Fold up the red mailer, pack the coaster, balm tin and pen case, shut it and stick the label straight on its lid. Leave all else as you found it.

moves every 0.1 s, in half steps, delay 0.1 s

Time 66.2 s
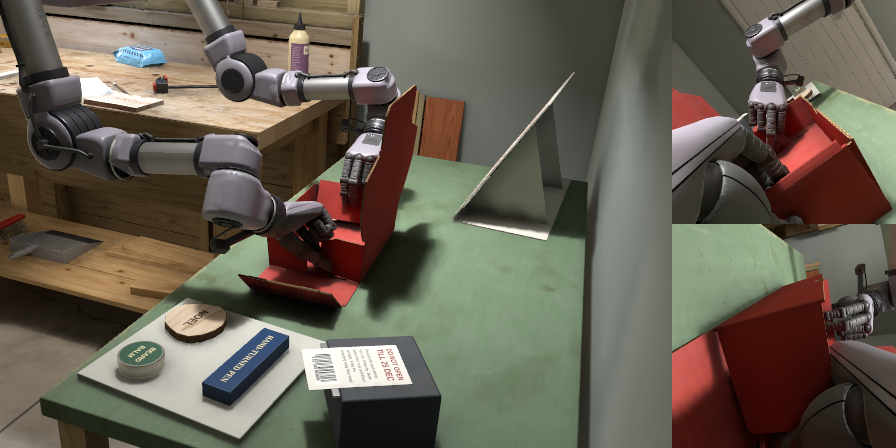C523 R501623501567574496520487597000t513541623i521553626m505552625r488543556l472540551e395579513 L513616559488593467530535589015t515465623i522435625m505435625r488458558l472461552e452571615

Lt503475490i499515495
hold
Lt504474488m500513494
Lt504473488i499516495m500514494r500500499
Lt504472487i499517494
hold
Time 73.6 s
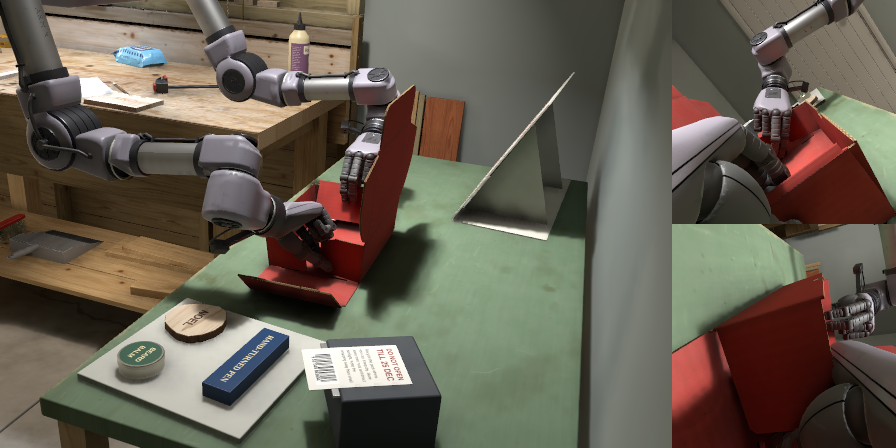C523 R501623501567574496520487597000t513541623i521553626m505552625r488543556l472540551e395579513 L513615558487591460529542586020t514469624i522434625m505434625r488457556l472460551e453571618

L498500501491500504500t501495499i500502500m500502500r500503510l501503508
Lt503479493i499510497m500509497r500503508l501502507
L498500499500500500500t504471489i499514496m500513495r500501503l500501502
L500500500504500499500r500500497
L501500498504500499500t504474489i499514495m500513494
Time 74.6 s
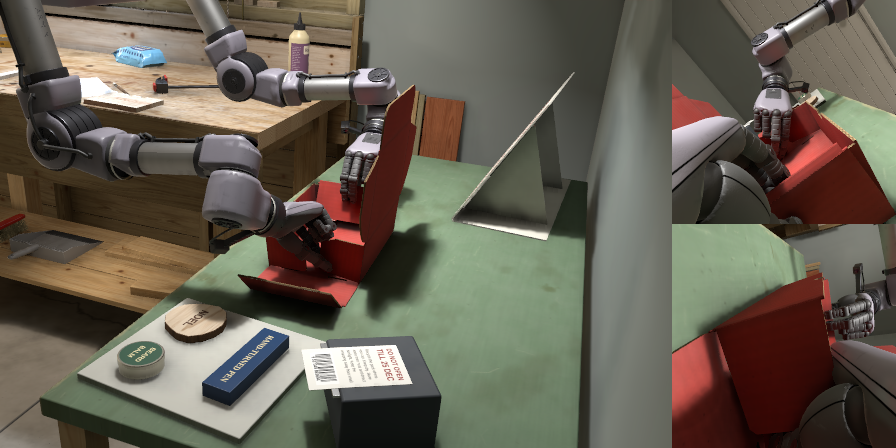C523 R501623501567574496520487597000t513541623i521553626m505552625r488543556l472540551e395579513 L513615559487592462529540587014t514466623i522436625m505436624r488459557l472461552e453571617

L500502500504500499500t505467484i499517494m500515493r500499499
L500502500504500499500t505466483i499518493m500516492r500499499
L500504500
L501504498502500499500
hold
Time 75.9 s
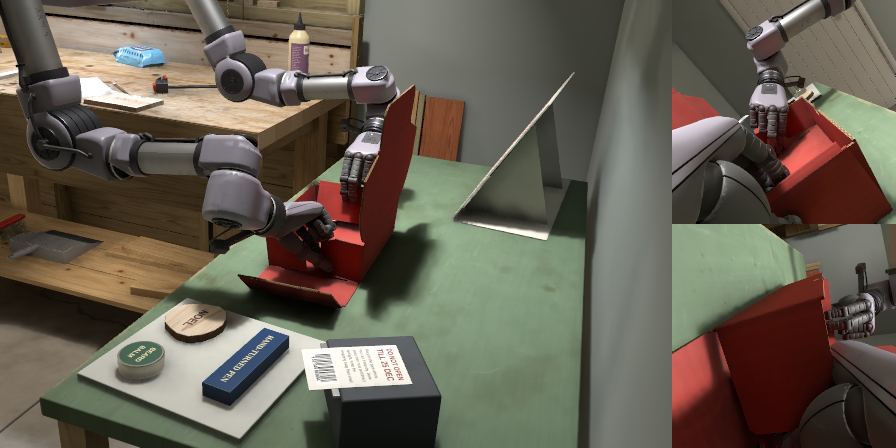C523 R501623501567574496520487597000t513541623i521553626m505552625r488543556l472540551e395579513 L513615559488593465530537588013t514465623i522436625m505436624r488457556l472460551e452571616

L498502499491500504500t500501500i500499500m500499500
L498500499489500503500
L498500501489500503500i500500499m500500499
L498500501491500504500t501495499i500502500m500501500r500503510l501503508
Lt503480494i499509498m500508498r500503508l501502506
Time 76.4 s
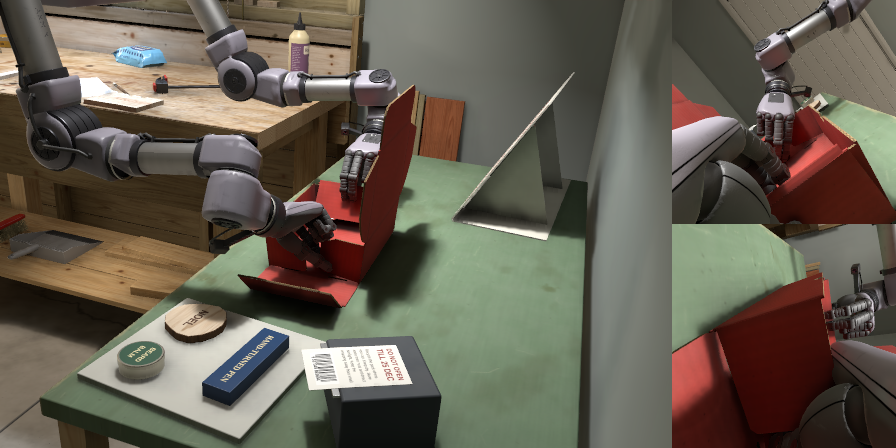C523 R501623501567574496520487597000t513541623i521553626m505552625r488543556l472540551e395579513 L513614558486589457528545584021t514469624i522433625m505433624r488458558l473461553e453571619

L498500499502500501500t504472489i499514496m500513495r500500503l500500502
L498502499504500499500r500500497l500500498
L501502498504500499500t504472488i499515495m500514494r500500497l500500498
L501500498504500499500t504469485i499517494m500515493r500500497l500499498
L501500498505500497500t505466483i499518493m500517492r500499497l500499498
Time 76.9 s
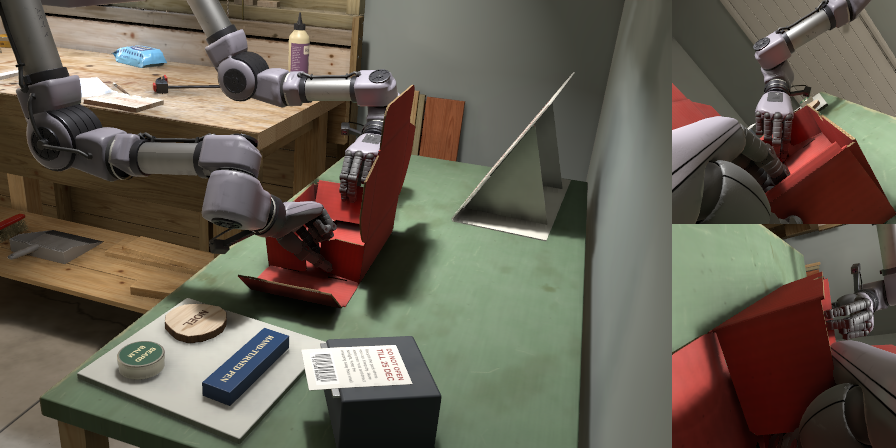C523 R501623501567574496520487597000t513541623i521553626m505552625r488543556l472540551e395579513 L513615559486591460529542586014t514465623i522436625m505435624r489459560l473462554e453571618

Ll500499498
L500502500502500499500t505467483r500499498l500499498
Rt507535481m500480486 L500502500504500499500l500499498
L501502498504500499500
L501502498504500499500r500499499
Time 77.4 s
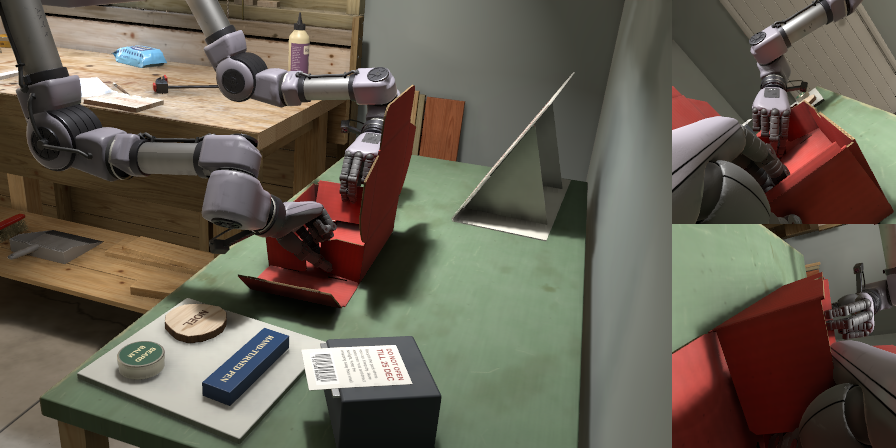C523 R501623501567574496520487597000t513541624i521553626m505552624r488543556l472540551e395579513 L513615559487592463529539587013t514464623i522436624m505436624r488458557l472460551e453571617

hold
L501504498502500499500
hold
L501506498502500499500
L499506498
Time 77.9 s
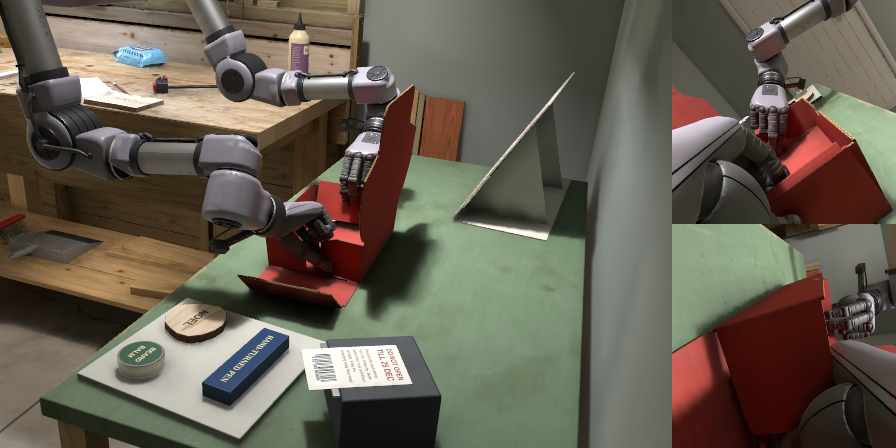C523 R501623501567574496520487597000t513541624i521553626m505552624r488543556l472540551e395579513 L513615559488593465530537588013t514464623i522436624m505436624r488457556l472460551e452571616

hold
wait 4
L499504498498500501500t502483494i499509498m500508497
L498502499493500502500t500499500i500501500m500501500
L498502499491498504500t500501500i500499500m500499500
L498502499489498503500
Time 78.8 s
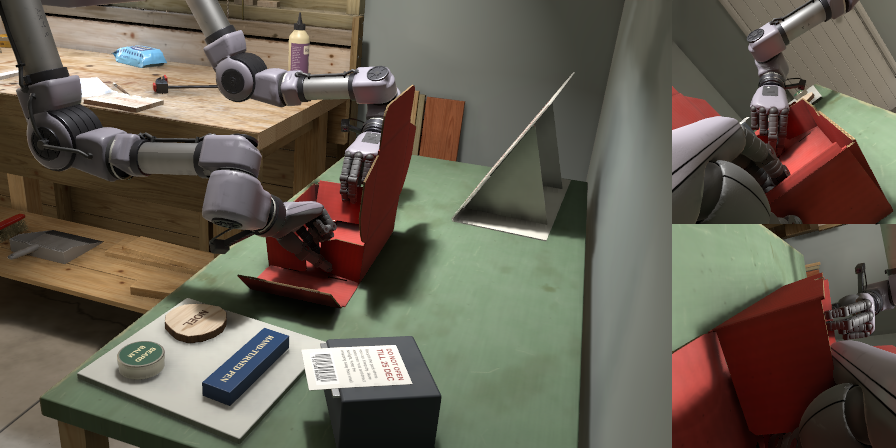C523 R501623501567574496520487597000t513541624i521553626m505552624r488543556l472540551e395579513 L513615559488592463529539587016t514466624i522435625m505435624r488457556l472460551e453571617

L498500501489500503500t500499499i500500499m500500499
L498500501491500504500t501496499i500501500m500501500r500503510l501502508
Lt503480494i499509498m500508498r500502508l501502507
L500500500500500500500t504472490i499513497m500513496r500500503l500500502
L500500500504500499500i499513496r500500497l500500498
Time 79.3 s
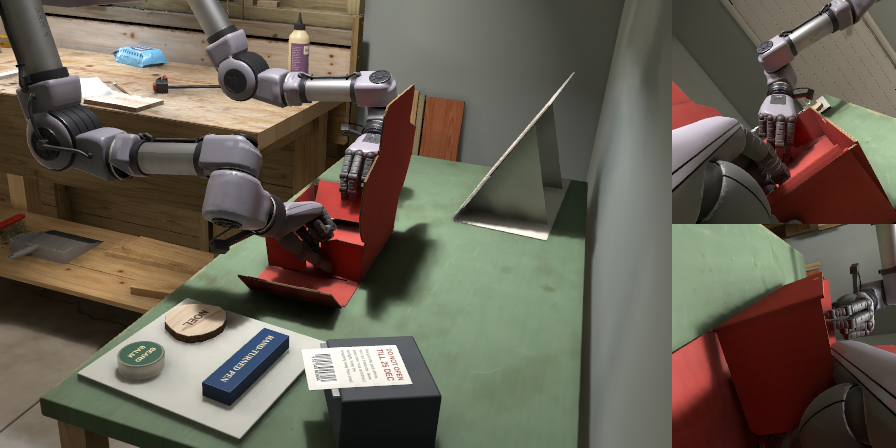C523 R501623501567574496520487597000t513541624i521553626m505552624r488543556l472540551e395579513 L513615559486589457528546584017t514466623i522434625m505434624r489460563l473462557e453571619

L501500498504500499500t504473488i499514495m500514494r500500497l500500498
L499502498504500499500t504470486i499516495m500516493r500500497l500500498
L499502498504500499500t505467483i499518494m500517492r500499497l500499498
L501502498504500499500l500499498
L501502498502500499500r500499498l500499498
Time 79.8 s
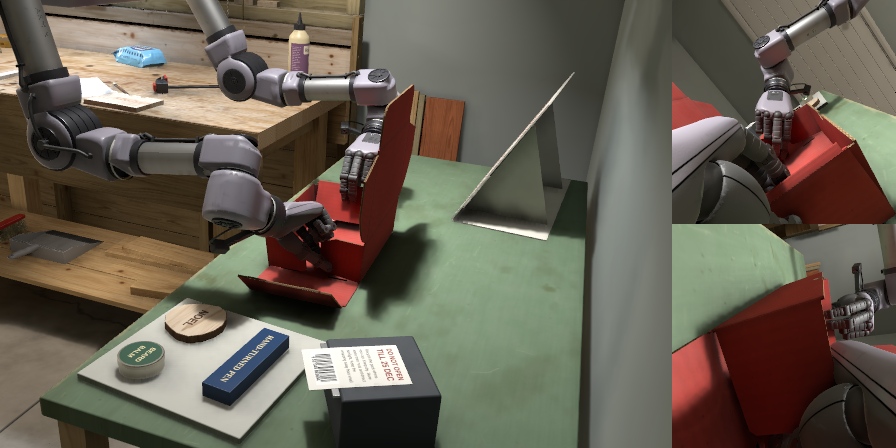C523 R501623501567574496520487597000t513541624i521553626m505552624r488543556l472540551e395579513 L513615559487591461528542586013t514464623i522436625m505436624r488459558l473461553e453571618

L500502500503500497500r500499498l500499498
L500502500505500497500
hold
L501504498502500499500
L501504498504500499500
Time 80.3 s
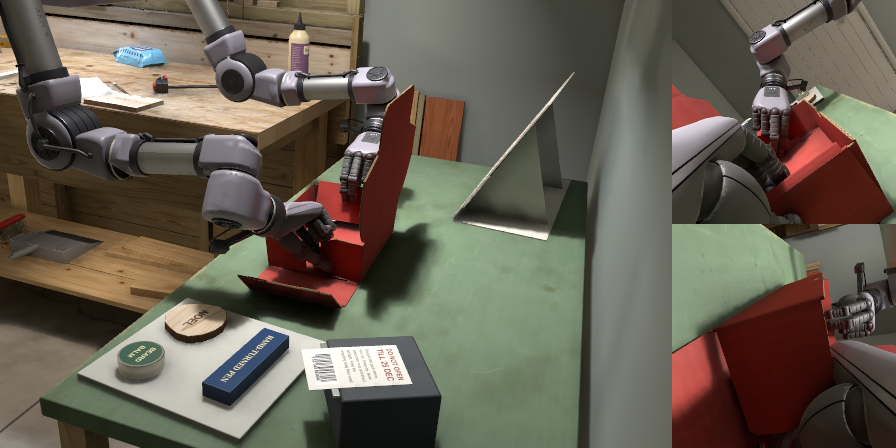C523 R501623501567574496520487597000t513541624i521553626m505552624r488543556l472540551e395579513 L513615559488592463529539588013t514463623i522436625m505436624r488458556l472460551e452571617

L499506498
hold
L499508498502500499500
hold
hold
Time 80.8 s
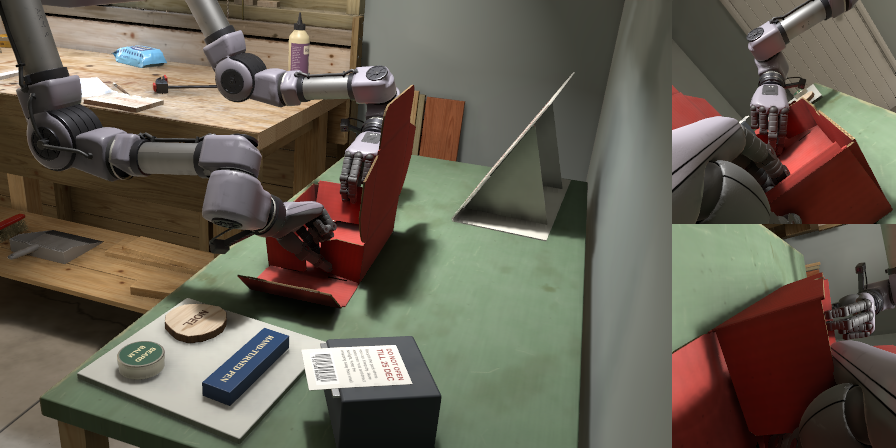C523 R501623501567574496520487597000t513541624i521553626m505552624r488543556l472540551e395579513 L513615559489593465530536588012t514463623i522436625m505436624r488458556l472460551e452571616

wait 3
L499506498498500501500t502483494i499509498m500508497
L498504499493500504500t500499500i500501500m500501500
L498502499491500504500t500501500i500499500m500499500
L498502499491500504500
L498500499491500504500t500499499i500500499m500500499
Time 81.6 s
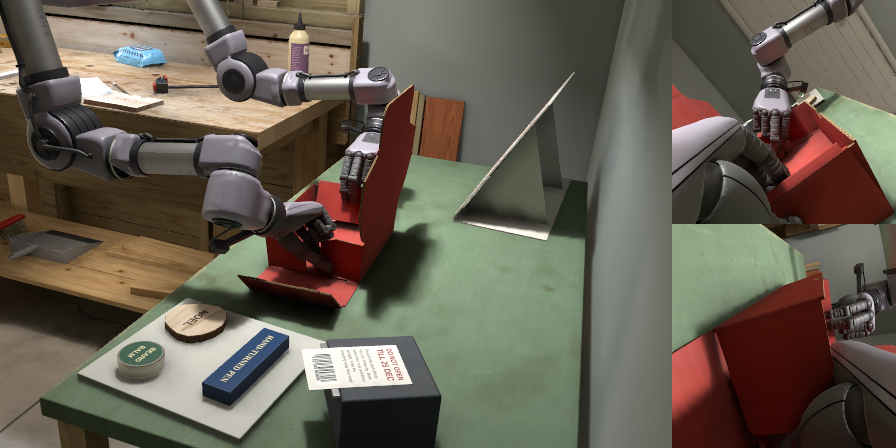C523 R501623501567574496520487597000t513541624i521553626m505552624r488543556l472540551e395579513 L513615559487591462529541587017t514466624i522434625m505434625r488458556l472460551e453571617

L498500501491498504500t501496500i500502500m500501500r500502510l501502508
L498500501496500501500t503480494i499510498m500509498r500502508l501502506
L498502499502500499500t505468486i499516495m500515494r500500503l500501502
Lt505468485i499517494m500516493r500500497
L501502498504500499500t504474488i499514495m500512494r500500497l500500498
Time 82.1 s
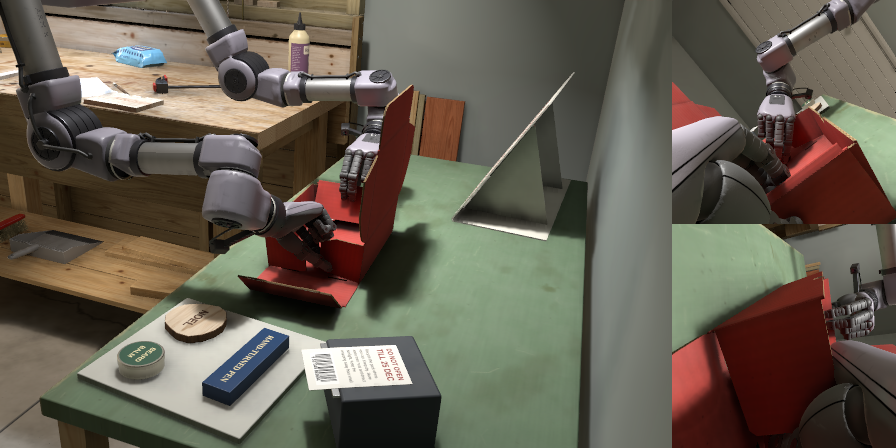C523 R501623501567574496520487597000t513541624i521553626m505552624r488543556l472540551e395579513 L513615559486589458528545585015t515465623i522435625m505435625r489459563l473462557e453571619

L501500498504500499500t504472487i499515495m500514494r500500497l500500498
L501500498504500499500t505469484i499517494m500516493r500499497l500499498
L500502500504500499500t505467482i499518493l500499498
Lt505467483r500499498l500499498
L500502500502500499500m500517492r500499498l500499498
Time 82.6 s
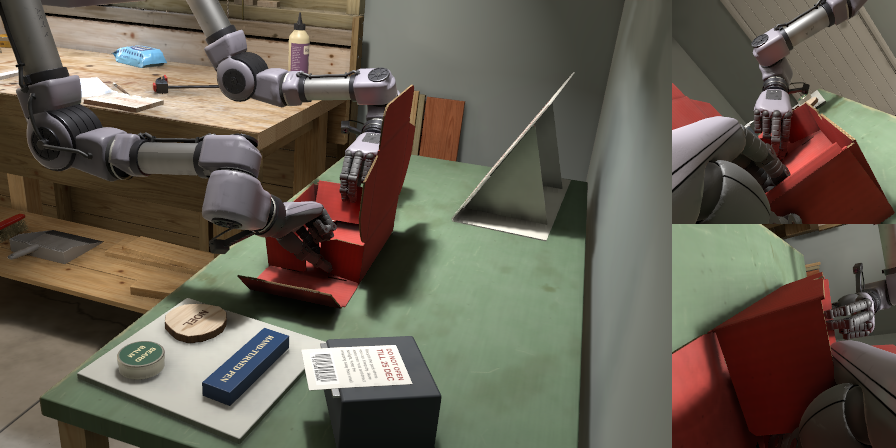C523 R501623501567574496520487597000t513541624i521553626m505552624r488543556l472540551e395579513 L513615559487591462529541587012t514463623i522435625m505435624r488458558l473461553e453571617

L501502498505500497500
L501504498
L501504498502500499500
L499506498502500499500
hold
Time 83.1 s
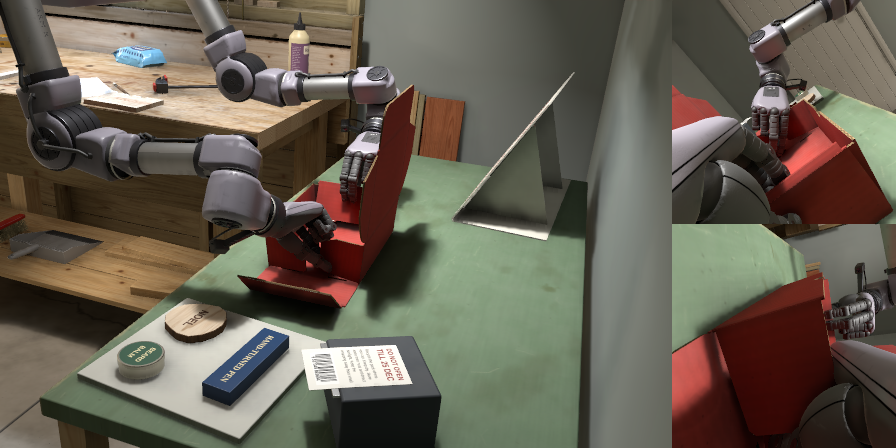C523 R501623501567574496520487597000t513541624i521553626m505552624r488543556l472540551e395579513 L513615559488593464530538588012t514463623i522436624m505436624r488458556l472460551e452571616

L499506498502500501500
L499508498504500501500
hold
hold
hold
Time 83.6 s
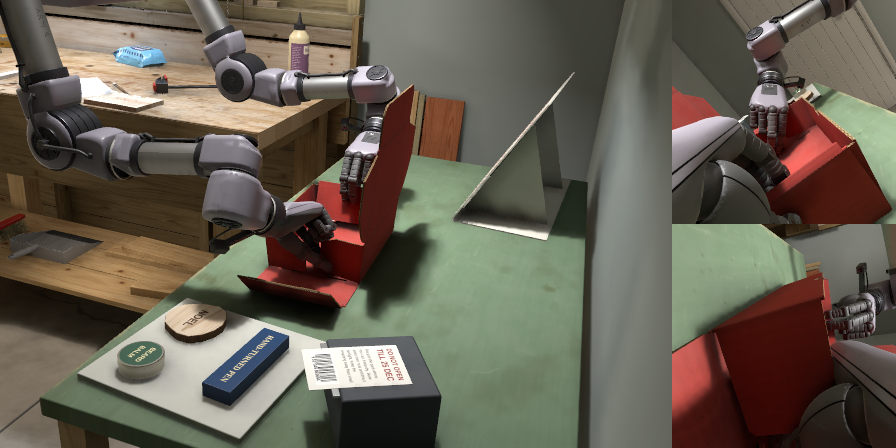C523 R501623501567574496520487597000t513541624i521553626m505552624r488543556l472540551e395579513 L513615559488593466530536588012t514463623i522436624m505436624r488458556l472460551e452571616

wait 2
L498506499496500501500t502483493i499509497m500508497
L498504499491500502500t500499500i500501500m500501500
L498502499491500504500t500501500i500499500m500499500
L498502499491500504500
L498500501491498504500t500499500i500499500
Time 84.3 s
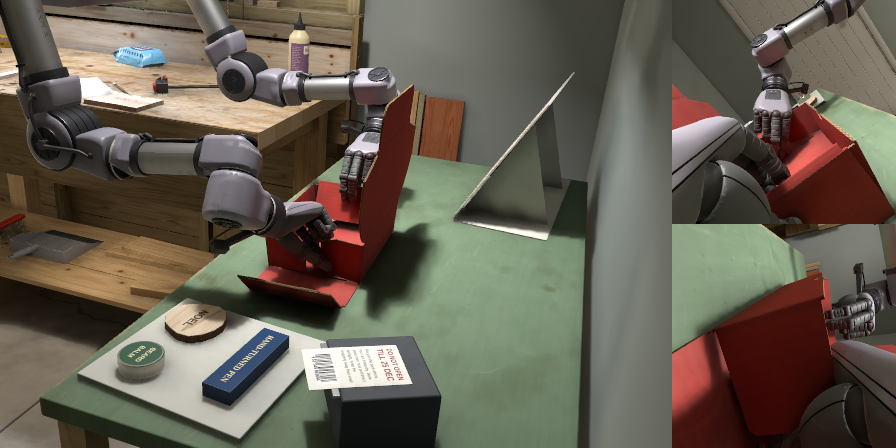C523 R501623501567574496520487597000t513541624i521553626m505552624r488543556l472540551e395579513 L513615558487591460529542586018t514467623i522434625m505434624r488458556l472460551e453571618

L498500501491498504500t501496499i500501500m500501500r500502510l501502508
L498502501496500501500t503480494i499509498m500508498r500502508l501502506
L498502499502502501500t505467485i499517495m500515494r500500503l500500502
L498502499504500499500t505467484i499517494m500517493r500500497l500500498
L501502498504500499500t505468484i499517494r500500497l500500498
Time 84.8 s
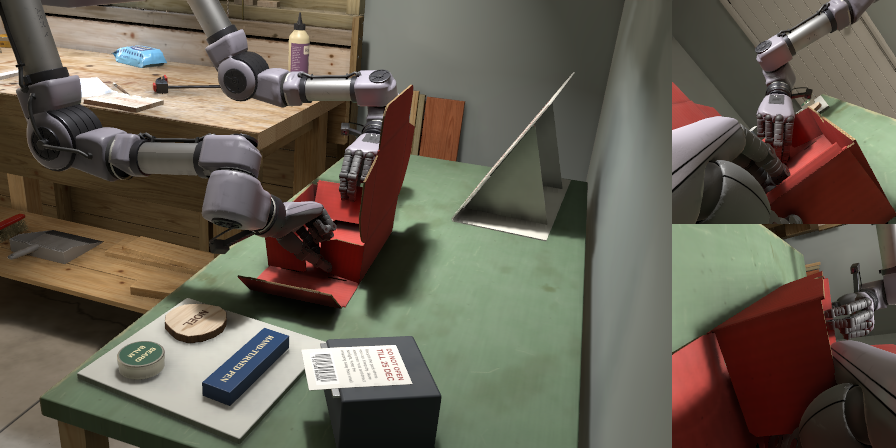C523 R501623501567574496520487597000t513541624i521553626m505552624r488543556l472540551e395579513 L513615559486590458528544585013t514463623i522435625m505435624r489459562l473462556e453571619

L501500498504500499500t505467483i499518493m500517492r500500497l500500498
L501500498504500499500t505471486i499516495m500515494r500499497l500499498
L499502498504500499500t505468483i499518494m500517492l500499498
L500502500502500499500r500499498l500499498
L500504500503500497500r500499498l500499498
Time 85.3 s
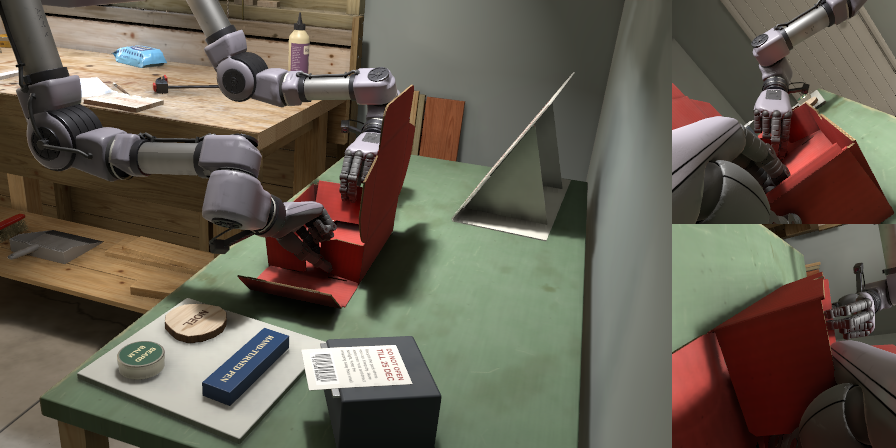C523 R501623501567574496520487597000t513541624i521553626m505552624r488543556l472540551e395579513 L513615559487591462529541587013t514463623i522435625m505435624r488458558l473461553e453571618

L500504500505500497500
hold
L501504498502500499500
L501506498502500499500
hold
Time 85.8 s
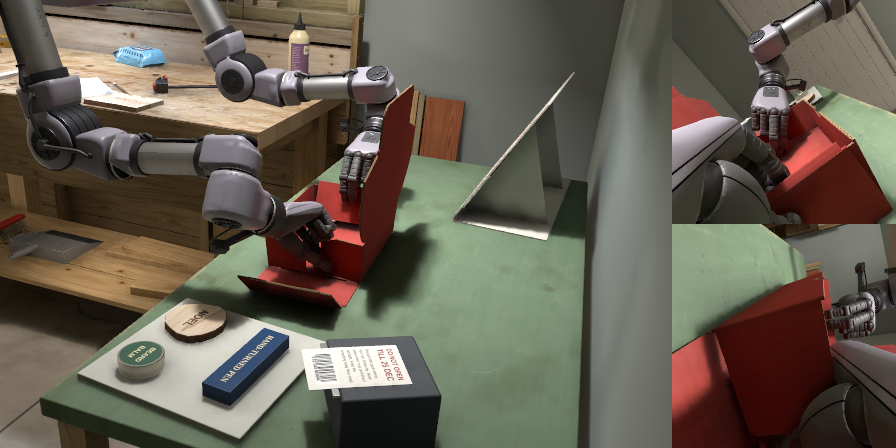C523 R501623501567574496520487597000t513541624i521553626m505552624r488543556l472540551e395579513 L513615559488593464530538588012t514462623i522435625m505435624r488458556l472460551e452571617

L499508498504500501500
hold
hold
R498502499499498496500t504527487i499484492m500484490 L499510498505498497500t504476489i499513496m500512495
R496498499498498491500t501510497i500494498m500494497 L497512497509498496500t501491497i500505499m500504499
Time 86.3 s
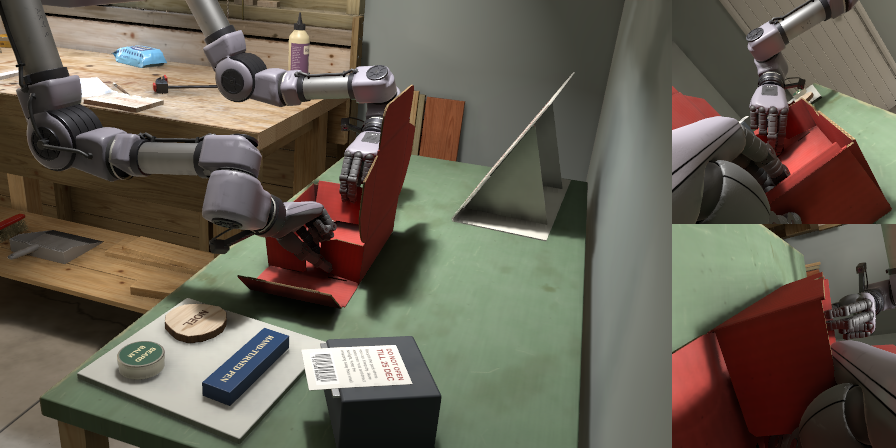C523 R501623501568573496520487597000t513541624i521553625m505552624r488543556l472540551e395579513 L513615559489593466530536589012t514462623i522435625m505435624r488458556l472460551e452571616

R494496498498500491500t500499500i500501500m500501500 L495514497511500497500t500501500i500499500m500500501
R494496500499500489500 L495518497511500497500m500499500
R494496500499498489500i500501500 L492518498511500497500
R494494498497498489500t500500499i500501500m500500499 L490516497513500497500t500499500i500501500m500501499
R496492499497498489500t500498500i500503500m500503500 L492514498513500497500
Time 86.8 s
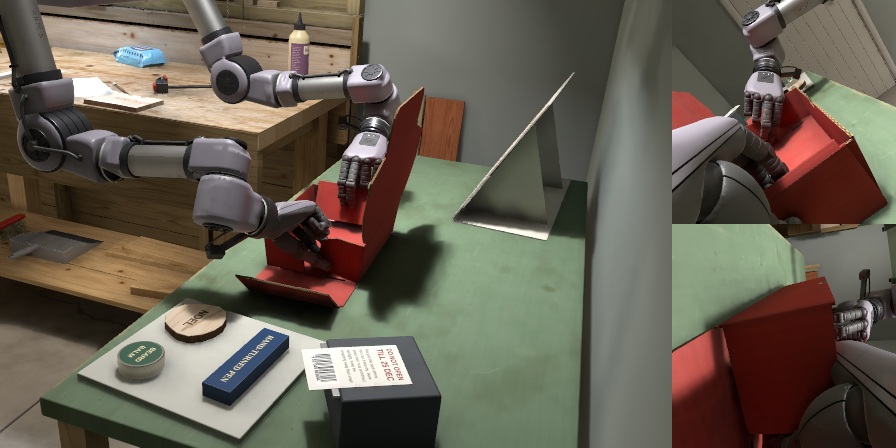C523 R501622501575566495518488598002t513538624i521555626m505554625r488543556l472540551e391580513 L512616558492596475531526591019t514466623i522432625m505432624r488457556l472460551e450571612

R496496499499498489500t501495500i501506500m500506500r500499503l500499502 L492514500511500497500t501502501i500501500m500499501r500502510l501502508
R498502499500500494500t501495500m500506500r500499505l500499504 Lt502496499i500503499m500501500r500502509
R500508500t501497500i500503499m500503500r500499505l500499504 Lt502491498i500505499m500504500r500501504l500501503
R499512502r500499505l500499505 Lt502488497i500506499m500505499r500499498l500500498
R500512500r500499504l500499504 Lt502489497
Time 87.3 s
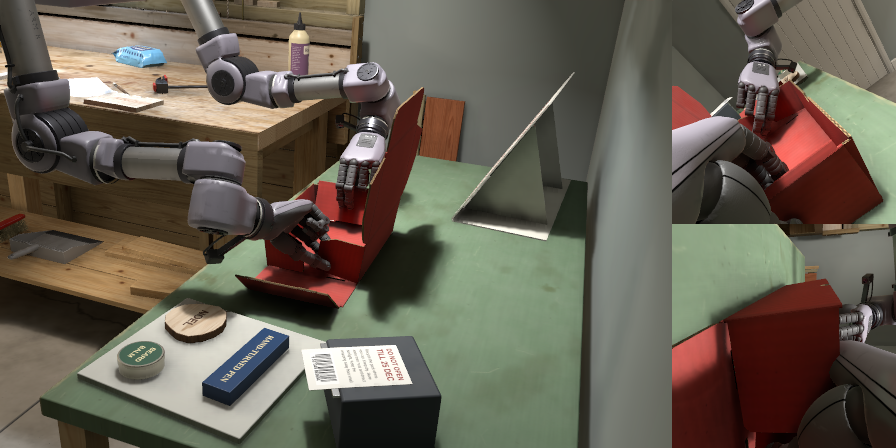C523 R501622500578562495517488598013t514533624i522561625m505560625r488541562l473539556e389580512 L512617558495598479531522593020t514467624i522432625m505432625r488459561l473462557e448572610

R502514499r500499504l500499503 Lt502491497r500499497l500500498
R507514498t501501500l500499502 Lt501493498i500504499m500503499l500500498
R507512498 L495508503501500502500t501495499i500503500m500502500r500499498l500500498
R507514498 Lt501496499i500502500m500501500r500500499l500499498
R512514495r500499502
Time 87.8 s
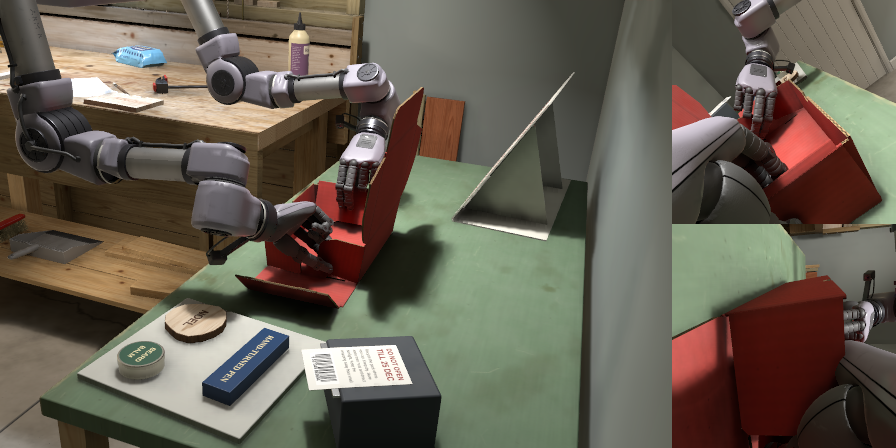C523 R502622500577563494517488598012t515533624i522561625m505560625r489541565l473537559e391579512 L512617558494598480531521593020t514467624i522432625m505432625r488457558l473462554e448572610

R510516494 Lt501497499r500501501l500499500
R505516497 Lt501499500i500501500m500501500r500501502l500500501
R500516500 Lr500501503l500500502
Rr500499504 Lt500498500r500501503
hold
R500514500t500500501m500501501r500500505 Lt500499500m500500499r500500503l500500501
R498506499499498496500r500500505 Lr500500503
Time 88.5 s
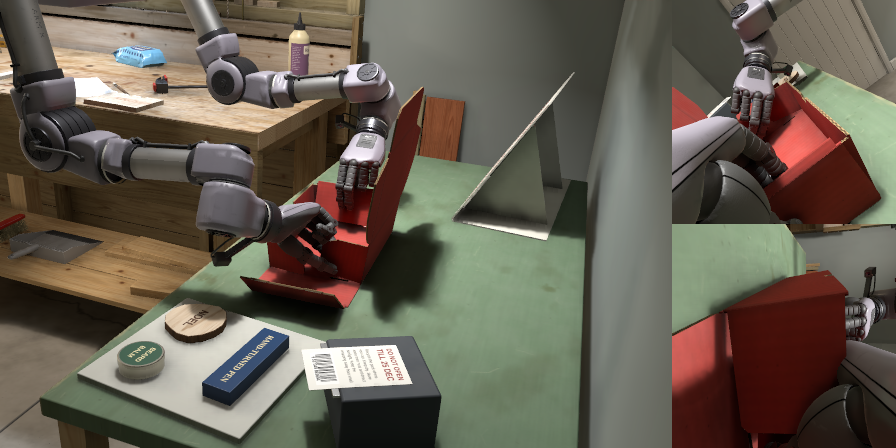C523 R504622499578563494517488598013t515533624i522561625m505560625r489540564l473537559e393579511 L512617558494598479531521593020t514467624i522431626m505432625r488459559l473461555e448572610

R494498500m500501500 Lt500501500r500500504l500501502
R491490502500498494500 Lm500501500
R489484503500498494500 Lt500499499i500502499
R487486503498500493500t500500499r500500498 Lt501496499i500503499m500502500r500500502
R489490503498500493500 Lt501494499i500504499m500503500r500500501l500499498
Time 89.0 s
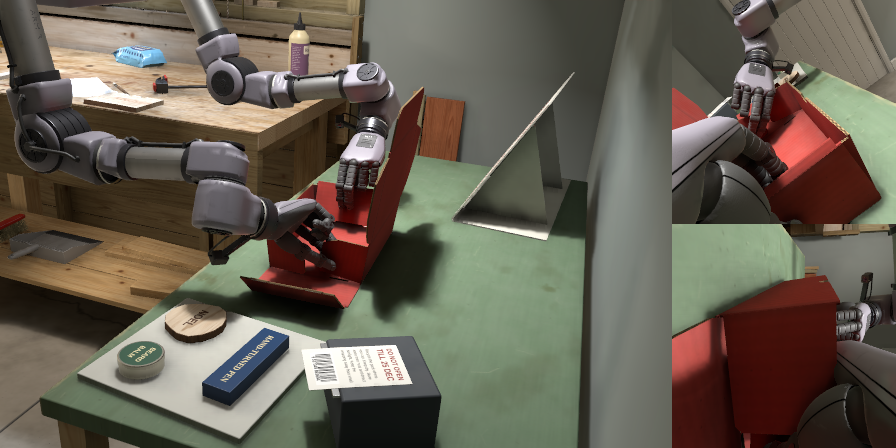C523 R502619500580560495515488598013t515533625i522561625m505561625r489540569l473537559e389580512 L512617558494598479531522593022t514467624i522431626m505431625r489459561l473462557e448572610

R486496505r500500498 Lt502491498i499506499m500505499r500499499
R487498503499500496500 Lt502489497i499508498m500506498r500499498l500500498
R491506502 Lt501492498i500506499m500504499r500499498l500499498
R496512501 Lt501494498i500504499m500502499r500499498l500499498
R498516501 Lt501497499i500502500m500501500r500500498l500499498
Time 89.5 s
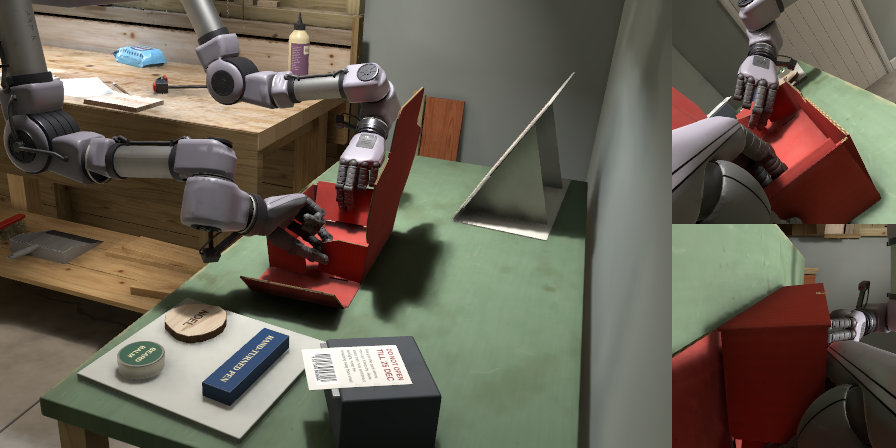C523 R500619500582557494515489598014t515532624i522561625m505561625r489540566l473537559e386580512 L512617558494598480531521593019t514466624i522432625m505433625r488457558l473461554e448572610

R498516501 Lt501498500r500501500l500500499
R498512501 Lt501499500i500502500m500501500r500501501l500500501
Lr500501502l500501502
Lt500499500i500501500m500499500r500501503
Lr500501504l500501502
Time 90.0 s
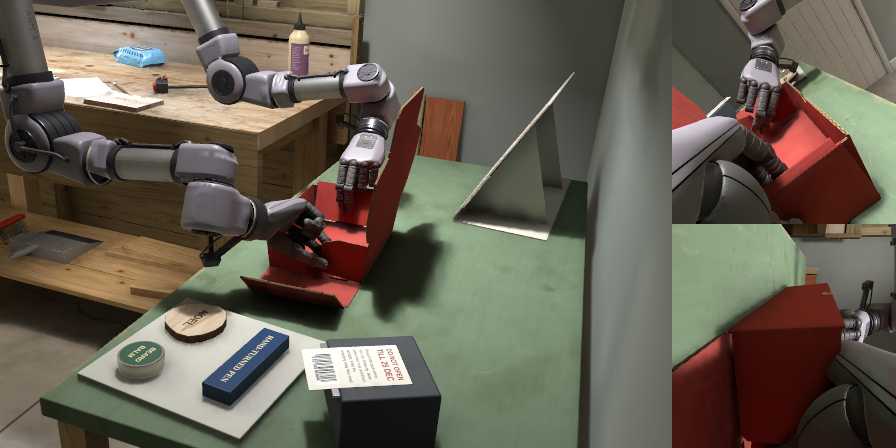C523 R500620500581558494515489598014t515532624i522561625m505561625r489540566l473537559e387580512 L512617558494598480531521593020t515467624i522432626m505432625r488458558l473461554e448572610

Lt500500499
R502510501 Lt500501500r500501504l500500502
R504512499 Li500501499m500501500l500500502
R507512498 Lt501496500i500503499m500502500
R507512498 Lt501492498i500505499m500504499r500499501l500500499
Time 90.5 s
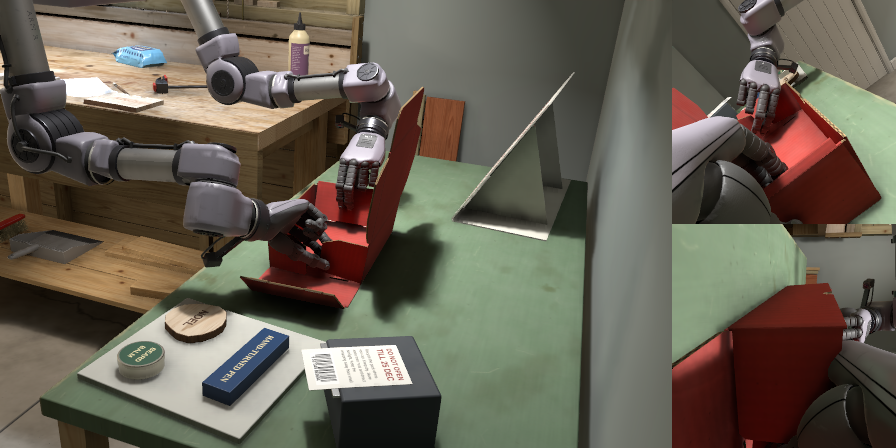C523 R501621500581558494515489598014t515532624i522561625m505561625r489540566l473537559e388580512 L512617558494598479531521593022t514468624i522431626m505431625r489460560l473462557e448572610

R507512498 L496508501t501491498i500506499m500505499r500499499l500500498
R506512500 Lt501494498m500504499r500499498l500500498
R504514499 Lt501496499i500503499m500502499r500499498l500500498
R506514500 L497506503t501497500m500501500r500500499l500499498
R502512499 Lt500498500i500501500m500499500r500500501l500499499
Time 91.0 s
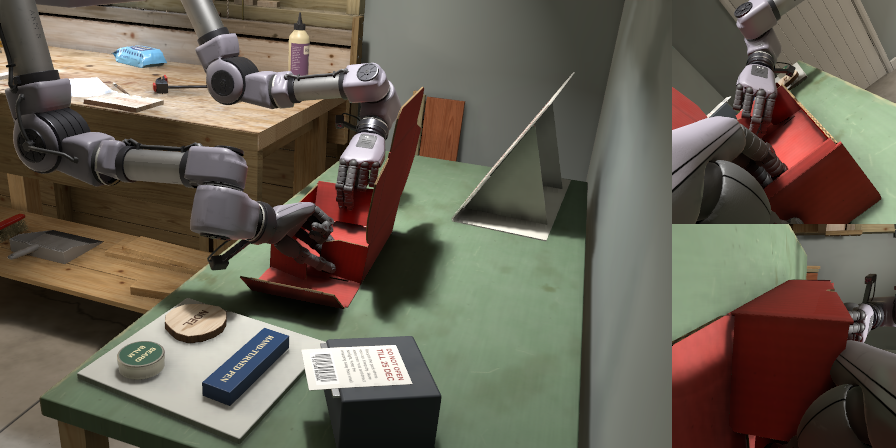C523 R503622499581559494516489598014t515532624i522561625m505561625r489540566l473537559e390579511 L512617558494598480531521593019t515467624i522433625m505433625r488458558l473462555e448572610

Lt500499499r500501502l500500501
Lt500499499i500501500r500501503l500501502
Lr500501504l500501502
Rm500499500 Lt501497500i500503500m500502500l500500502
Ri500497500m500495500 Lt501493498i500505499m500504499r500500502l500499500
L496506501t501493498i500506499r500499499l500500498
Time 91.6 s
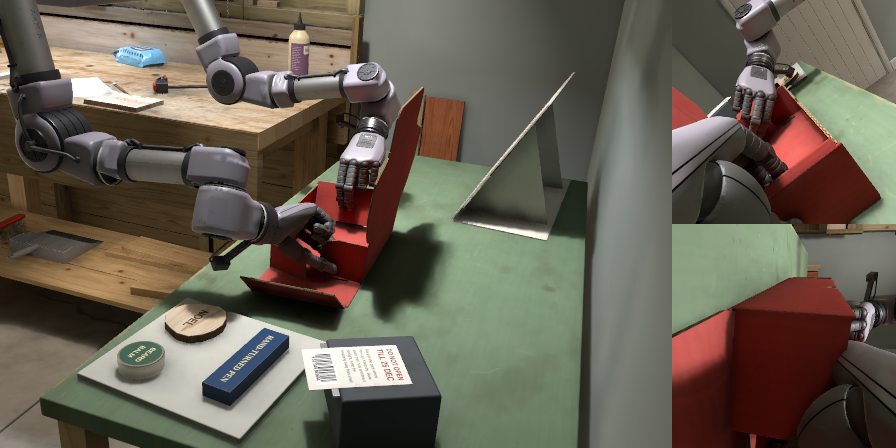C523 R503622499581559494516489598013t515532624i522561625m505561625r489540566l473537559e391579511 L512617558494598479531521593020t515467624i522431626m505431625r489459560l473462556e448572610

Rm500495500 Lt500496499i500504499m500503499r500499498l500500498
Ri500497500m500495500 Lt500498499i500503499m500501499l500500498
Rm500495500 Lt500498500i500502499m500501500r500500501
Ri500497500m500496500 Lt501499500i500501500m500500501l500500501
Ri500497500 Lt501495499i500503499m500501500r500501502
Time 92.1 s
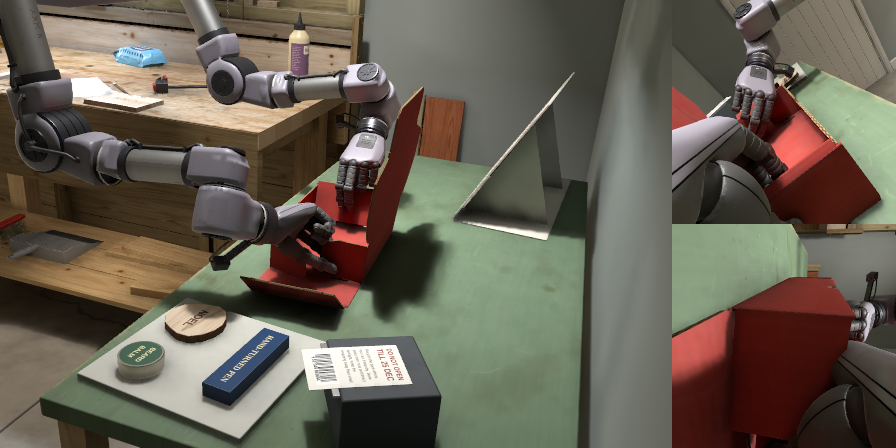C523 R503622499581559494516489598007t515532624i521557625m505553625r489540566l473537559e391579511 L512617558494598480531521593020t514467624i522432625m505432625r488458559l473461554e448572610

Ri500497500 Lr500500501l500500501
Ri500496500 Lt500497499i500503499l500500499
Rt500504499i500499500m500498499 Lt500498500i500502500m500501500r500500501
Rt501516495i500495497m500493496r500500498l500500499 Ll500500501
Rt503529488i499489494m500487492r500500497l500500497 Lt501496499i500503500m500502500l500500501
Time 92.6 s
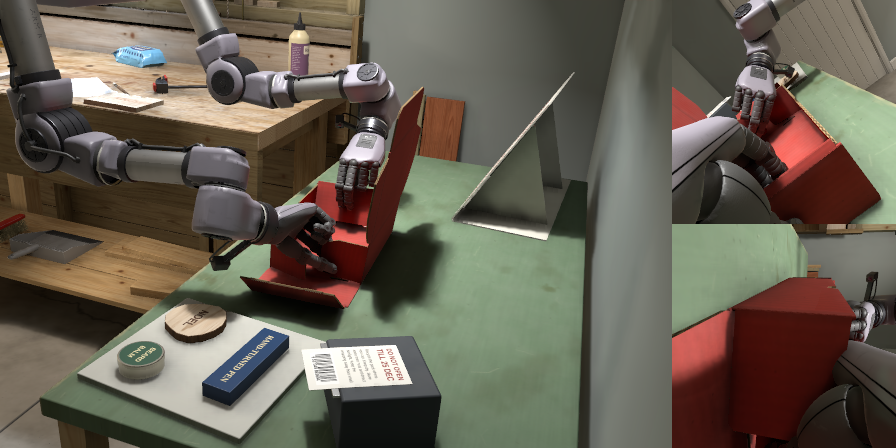C523 R503622499581559494516489598002t515534624i521552625m505550625r489540566l473537559e391579511 L512617558494598480531521593020t514467624i522432625m505432625r488459559l473461554e448572610

Rt505537481i499485492m500483489 Lt501497499
Rt505534482m500482488r500500497l500500497 Lt500498499i500502499m500501499
Ri499484492m500481488r500500497l500500498 Lt500499500
R496510501l500500498 Lt500499500r500501502l500500501
Rr500501497l500500498 Lt501497500m500501500
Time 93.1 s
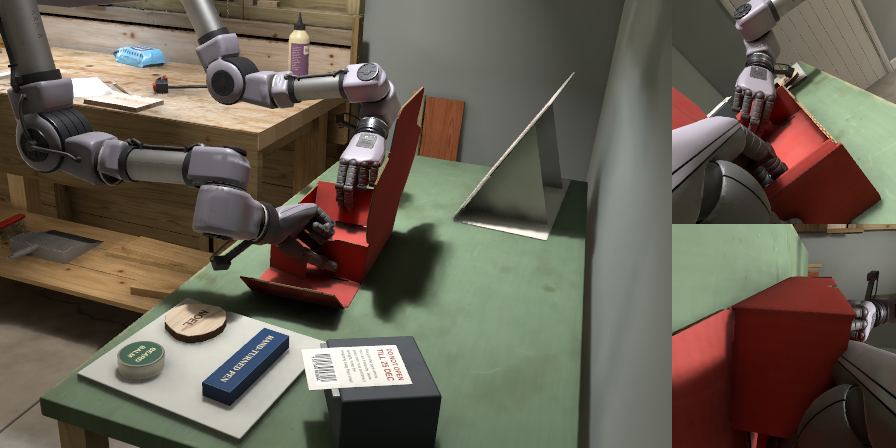C523 R504622499581559493516489598000t515538623i521550623m505550625r489540561l473537555e391579511 L512617558494598480531521593021t515467624i522431625m505432625r488459560l473461555e448572610

Lt501494498i500504499m500503499r500500501l500500499
R494512500501498498500r500501497l500501498 Lr500499499
R493516502502498501500 Li500504500l500500498
R491518504503498503500 Li500504500r500499499l500499498
R489520503502498507500r500501499l500501499 Lt501491497i500506499m500504499r500499498
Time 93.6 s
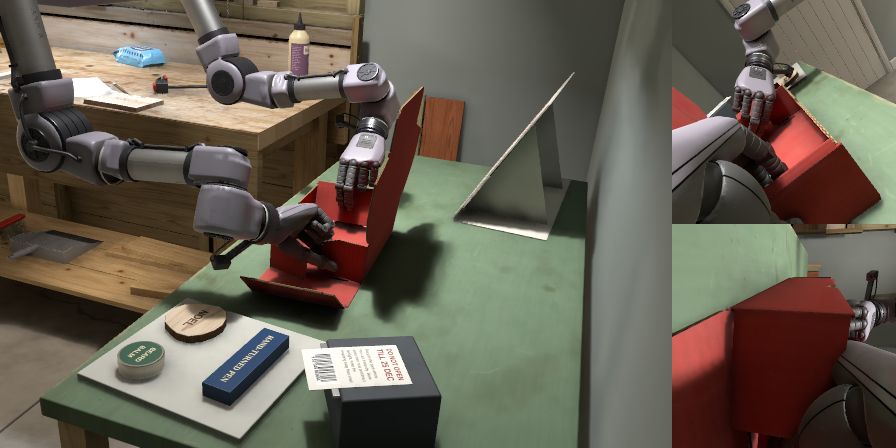C523 R504622499579561494516488598000t514538623i521550624m505550625r488541557l473538552e392579511 L512617558494598480531521593019t515467624i522432625m505432624r488458559l473461553e448572610

R489522503502498507500 Lt501491498i500505499l500499498
R486524505504498507500 Lt500493498i500504499m500502500r500500498
R487524503504500507500t507534482m500482489r500501499l500501499 Lt500494499i500503499
Lt500496499i500502499m500501500
Lt500498500i500501500m500499500r500501501l500500501
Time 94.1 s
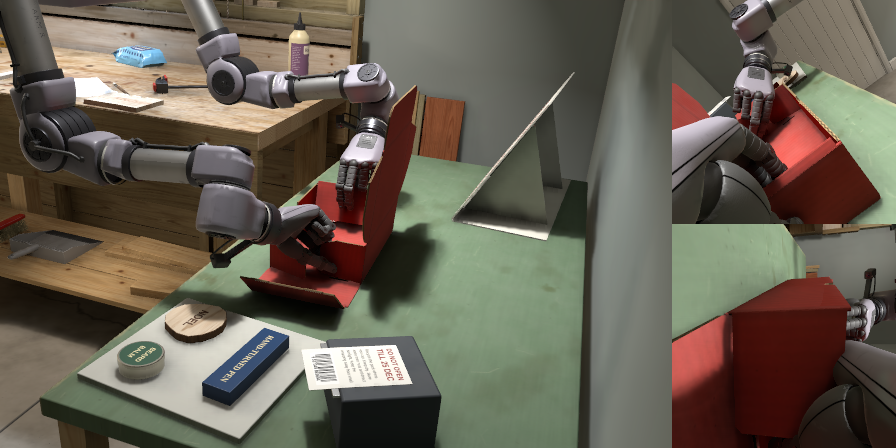C523 R503623499576565495517487598000t513538623i521550624m505550625r488543555l472540551e393579511 L512617558494598480531521593018t515466624i522433625m505433625r488457556l472460552e448572610

R489518503500498500500 Lt500499500r500501503l500501502
Lt500499500i500501500r500501504l500501503
Lt500499500i500501500r500501504l500501503
Lt500500499r500501504l500501503
hold
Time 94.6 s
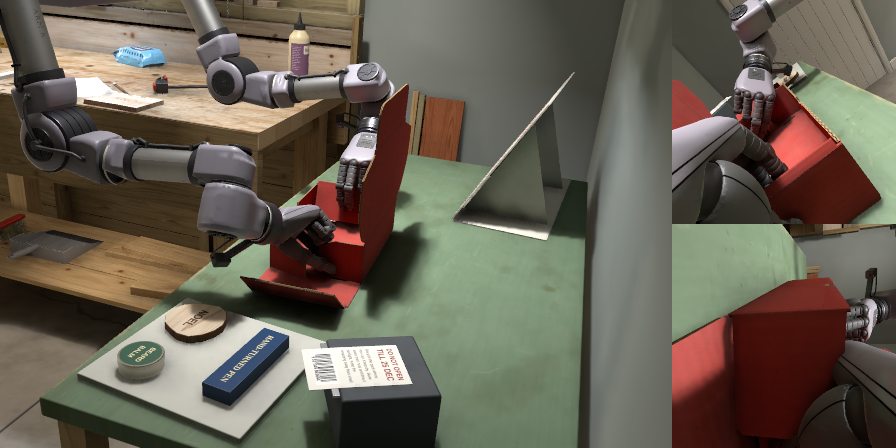C523 R503623499576565496516488598000t513538623i521550624m505550625r488543555l472540551e393579511 L512617558494598480531521593020t515467624i522432625m505432625r489459560l473462556e448572610

Lt499500500i500501500r500500503
Lt500497500i500502500m500501500l500500501
L495506503499500502500t501492498i500504499m500503499r500500501l500500499
L497504503493500504500t501491498i500505499m500504499r500499498l500500498
L497502503488498505500t500495499i500504499m500502500
